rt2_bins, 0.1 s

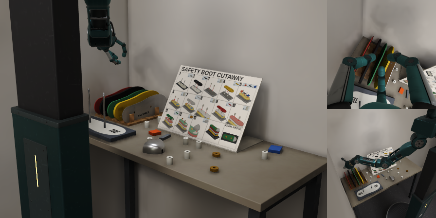R 581 441 342, 67 -4 -74, -6 -100 0, 32, tips 0 -25 152, 21 12 152, -21 12 152. Base. Camera -824 -1047 662, 73 63 -27, 65 -76 0

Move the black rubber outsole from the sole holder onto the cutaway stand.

0 128 128 120 128 128 128 199 128 128 128 128 128 128 128 128 128 128 128 128
